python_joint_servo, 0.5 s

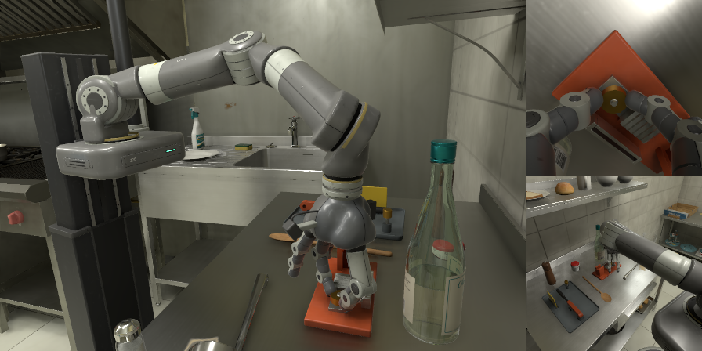R joints -26 76 -63 74 42 86 147, 711 -75 45, -5 3 -100, -84 54 5, 22, tips 0 -24 175, 30 96 176, 0 21 177, -30 96 176. Torso joints 884. Camera 903 -576 389, -53 81 -25, 84 54 -5
arm.servo_j([-0.449, 1.326, -1.104, 1.289, 0.736, 1.500, 2.574])
arm.gripper.move(0.022)
arm.move_thumb(0.000, -0.024, 0.175)
arm.move_index(0.030, 0.096, 0.176)
arm.move_middle(0.000, 0.021, 0.177)
arm.move_ring(-0.030, 0.096, 0.176)
torso.move(0.884)

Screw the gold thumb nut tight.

arm.servo_j([-0.451, 1.325, -1.105, 1.289, 0.737, 1.501, 2.577])
arm.gripper.move(0.031)
arm.move_thumb(0.000, -0.028, 0.175)
arm.move_index(0.030, 0.097, 0.176)
arm.move_middle(0.000, 0.026, 0.178)
